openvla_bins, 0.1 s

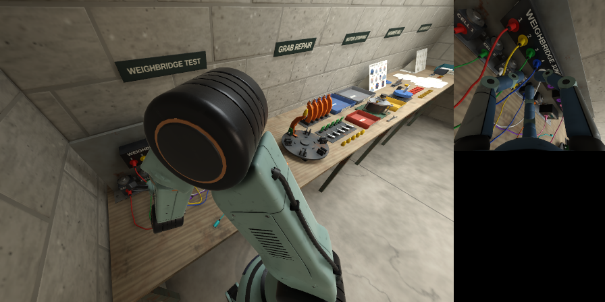R -274 82 611, -45 -37 81, 70 -71 7, 21, tips 0 -19 147, 16 9 147, -16 10 146. Base. Camera 1567, 0 -72 -69

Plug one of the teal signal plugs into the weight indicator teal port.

145 123 133 121 134 132 39 128 128 128 128 128 128 128 128 128 128 128 128
